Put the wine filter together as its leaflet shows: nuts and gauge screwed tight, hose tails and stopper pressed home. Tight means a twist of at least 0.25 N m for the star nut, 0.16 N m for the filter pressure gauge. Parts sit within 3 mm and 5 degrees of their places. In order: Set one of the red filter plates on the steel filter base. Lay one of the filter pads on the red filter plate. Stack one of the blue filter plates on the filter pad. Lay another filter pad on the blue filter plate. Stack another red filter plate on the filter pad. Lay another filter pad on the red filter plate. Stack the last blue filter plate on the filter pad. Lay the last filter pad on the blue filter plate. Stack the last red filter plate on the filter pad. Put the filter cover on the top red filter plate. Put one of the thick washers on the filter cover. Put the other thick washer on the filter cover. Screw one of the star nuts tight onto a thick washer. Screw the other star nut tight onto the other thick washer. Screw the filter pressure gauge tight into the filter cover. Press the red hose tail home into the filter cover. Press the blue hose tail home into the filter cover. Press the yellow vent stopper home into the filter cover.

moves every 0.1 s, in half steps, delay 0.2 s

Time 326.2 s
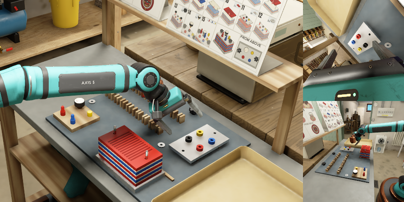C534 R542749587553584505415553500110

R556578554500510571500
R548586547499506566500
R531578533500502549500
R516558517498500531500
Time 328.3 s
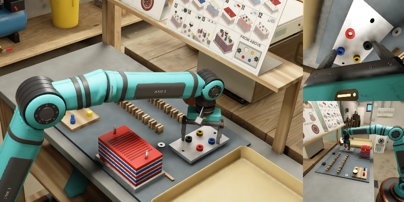C534 R555775599500600500400500507110

R498498500500500500490
R498494498500500500490
R498478498500500498490
R493454497501502496500
R480416490504514491500
R459386480506530489500
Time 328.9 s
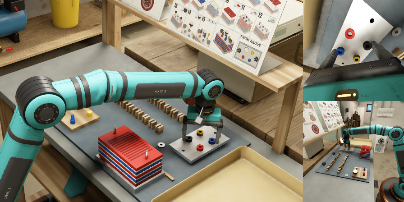C534 R555773599500600500400500508104

R432374465508550490500
R407382453507566495500
R387402443508580498500
R375420437506588501500
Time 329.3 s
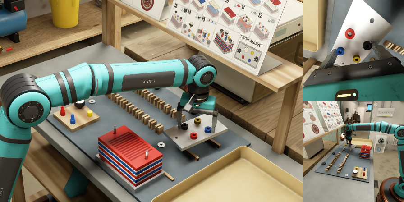C534 R546755594506600503406505533104

R366438433505596503500
R362450430503598505500
R359462428504602507500
R359474428504602507500
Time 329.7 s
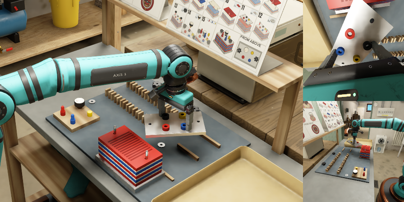C534 R521744581506600503443501582104

R366488431502596508500
R380500438500586508500
R411510454498562509500
R443514471497540507500
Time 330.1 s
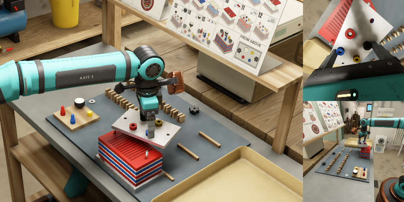C534 R500743570503600502494498600104

R473512485
R489506494498508502500
hold
hold
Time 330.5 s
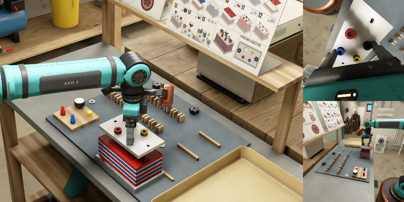C534 R495745567500600500507500600104

hold
R498498498
R498506498500502500500
R498518500
R498526500
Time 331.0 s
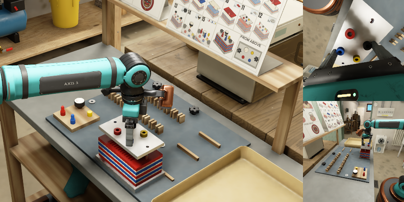C534 R495747567500600500508500600104

R498528500
R498524498
hold
R496502499
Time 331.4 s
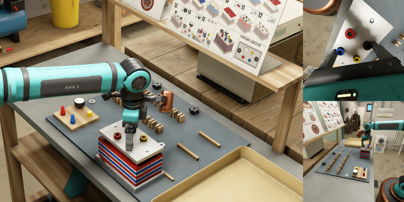C534 R495751567500600500508500600105

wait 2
R496492499
R496482499
R498478498
R498478498
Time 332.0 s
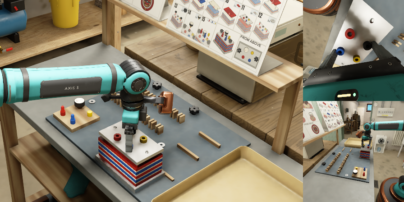C534 R495751567500600500508500600104

R498484500
hold
hold
hold
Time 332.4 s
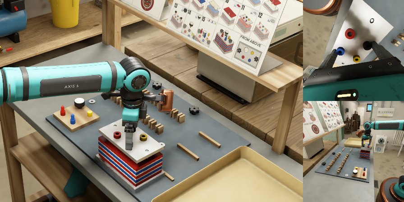C534 R495749567500600500508500600104

R498500498
R498506498
R498512500500498500500
R498512500
hold
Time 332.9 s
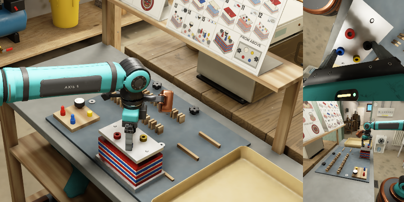C534 R495751567500600500507500600104

hold
hold
hold
R496502499
R496510501
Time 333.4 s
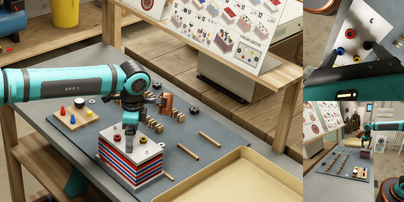C534 R495752567500600500507500600104

R498510500
hold
hold
R498498498500500500510
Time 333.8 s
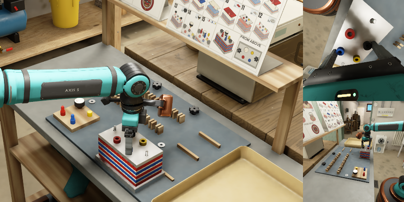C534 R495755567500600500507500600104

hold
R498496498
R498482500
R496464503502500498500
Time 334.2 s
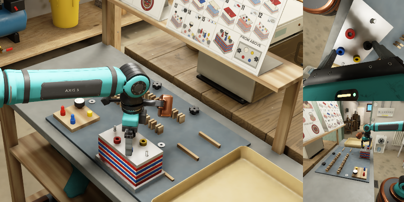C534 R495755567500600500507500600110

R493448516503494493500
R484444534504486491460
R471454569506474489460
R457470602504462491460
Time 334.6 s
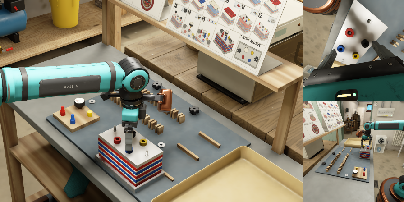C534 R493747571503600502502498600091

R446490627503454493460
R440508638503450495500
R438522641502448498500
R436530641502448498500
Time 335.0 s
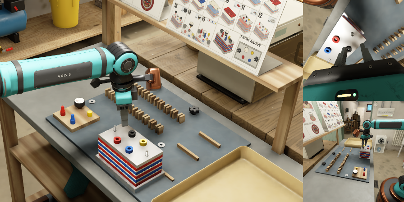C534 R486745589507600504480497598040

R436536641500450500500
R436542639500450500500
R438548637498452502500
R439550634498454502500
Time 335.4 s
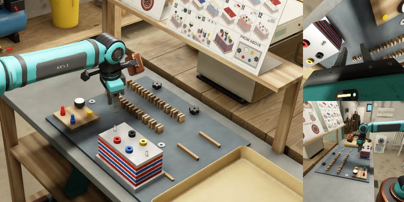C534 R475751612506600505452498588040

R439554634498456502500
R441558632498456502500
R440564630496458503500
R442570628496460503500
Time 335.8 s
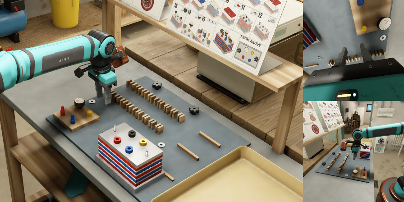C534 R465759635504600505430499572040

R446574619495464503500
R452576605495468505500
R466566574495478505500
R478550543497486505500
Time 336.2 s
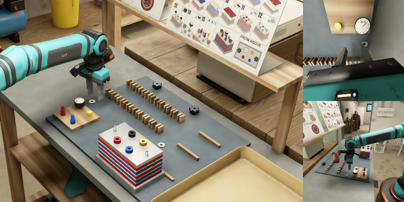C534 R456772655502600502416501555040

R489528518498494502500
R497512505
hold
R500502498
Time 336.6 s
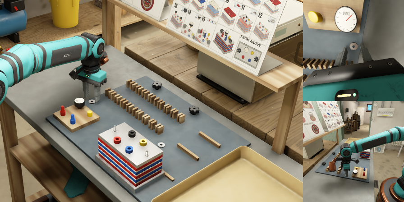C534 R453778661500600500413500550040

hold
hold
hold
hold
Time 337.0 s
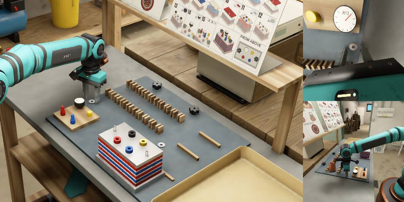C534 R453779661500600500413500550040

hold
R502496498
R501496496
hold
R501498496
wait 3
R500508500
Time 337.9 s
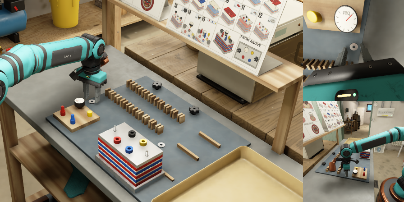C534 R453779661500600500413500550040

R500518500
R500520500
hold
R500504498
hold
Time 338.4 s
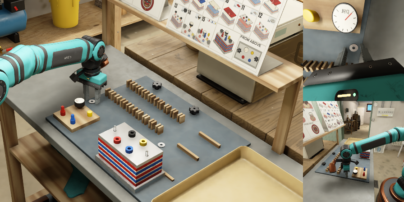C534 R454782661500600500413500550040

R500500498500500500480
hold
hold
hold
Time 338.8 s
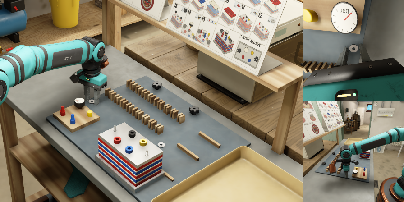C534 R453782661500600500413500550025

R500490498
R502476498502500500492
R507452484504502497500
R515426460507504496500
R523412432509510496500
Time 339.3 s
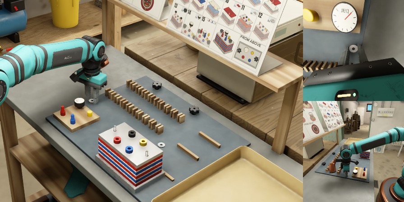C534 R454778660501600501414500550025

R531408408507514496500
R536414393505516497500
R540420382504518497500
R543426377501520496500
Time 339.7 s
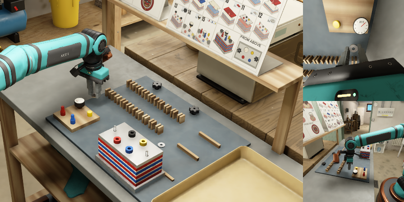C534 R459765648502600505417499556025

R542432373501522496500
R544440371500522498500
R543444369500524498500
R545450367500526500500
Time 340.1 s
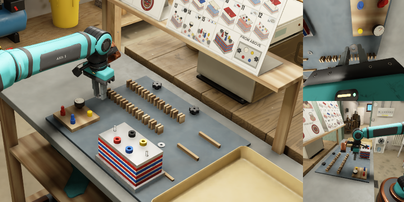C534 R466753627505600507424499565025

R544454365498528500500
R544462363496528501500
R544472363496530503500
R540486372495528503500
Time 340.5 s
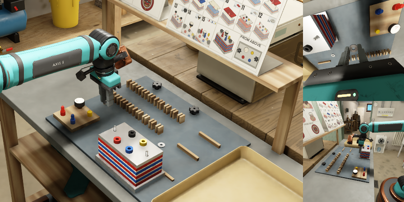C534 R474746605505600506436499576025

R535506389493524505500
R524518418491518508500
R515524450493512507500
R506520476495506505500
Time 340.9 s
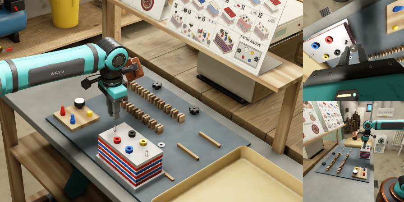C534 R481746584502600502448499586025

R500514490
hold
R498502498
hold
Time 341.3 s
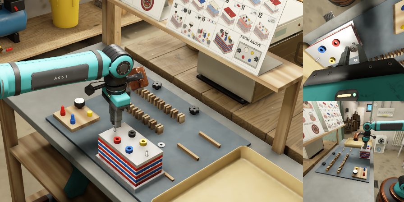C534 R481748583500600500450500586025

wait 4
R498498500
hold
hold
R496504499
R494512499
R494520499
